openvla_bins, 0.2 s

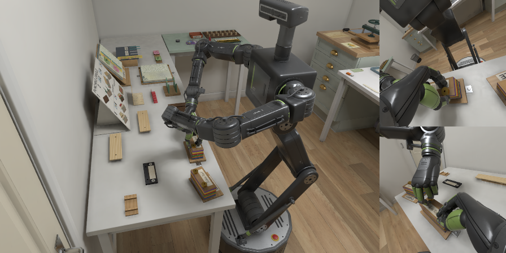R 26 29 1384, 43 90 -4, -79 35 -51, 0, tips 16 41 124, 23 50 125, 5 46 121, -10 41 61, -21 40 55. L 19 84 1304, 0 81 59, -83 33 -45, 26, tips 15 -26 125, 24 -67 125, 6 -67 126, -10 -40 66, -22 -39 59. Base. Camera 927, 1 -80 -60

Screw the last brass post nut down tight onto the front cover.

128 128 128 128 128 128 0 128 128 128 128 128 128 128 128 128 128 128 128 128 128 128 128 128 128 127 66 84 69 128 128 128 128 128 128 128 128 128 128 128 128 128 128 128 128 128 128
